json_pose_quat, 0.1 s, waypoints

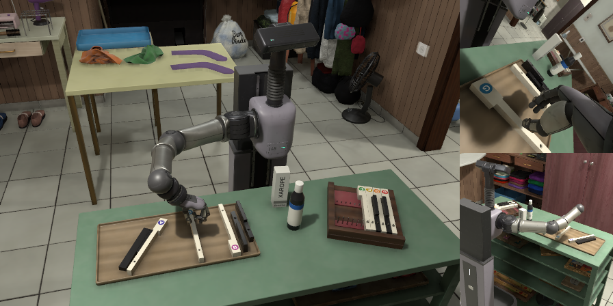R 449 -384 75, 0 0 -100, -1 100 0, 20, tips 12 23 105, 20 55 105, 5 56 106, -9 34 55. Base. Camera 1377 -507 945, -81 20 -55, 23 97 2
{"arm": {"position": [0.449, -0.384, 0.075], "rotation": [0.001, -0.003, 1.000, 0.000], "gripper": 0.020, "thumb": [0.012, 0.023, 0.105], "index": [0.020, 0.055, 0.105], "middle": [0.005, 0.056, 0.106], "ring": [-0.009, 0.034, 0.055]}, "base": [0.000, 0.000, 0.000]}

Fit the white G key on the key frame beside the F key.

{"arm": {"position": [0.447, -0.389, 0.073], "rotation": [0.000, -0.002, 1.000, -0.002], "index": [0.020, 0.056, 0.106], "middle": [0.005, 0.055, 0.106]}}
